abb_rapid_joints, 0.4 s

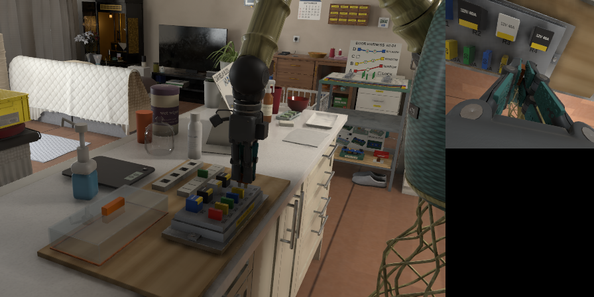R joints 136 -6 35 113 -39 -33 83, 592 93 108, -1 0 -100, -33 -95 0, 8. Torso joints 682. Base. Camera 566 990 472, 8 -94 -32, -99 -10 4
MoveAbsJ [136.1,-5.7,34.7,113.3,-38.5,-32.6,82.7], vmax, fine, tool0;
g_MoveTo 8.1;
Set_torso [681.6];
Set_base [0.0,0.0,0.0];

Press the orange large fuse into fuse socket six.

MoveAbsJ [135.8,-6.0,34.4,113.3,-38.6,-32.0,82.7], vmax, fine, tool0;
g_MoveTo 0.0;
Set_base [-0.1,0.0,0.0];
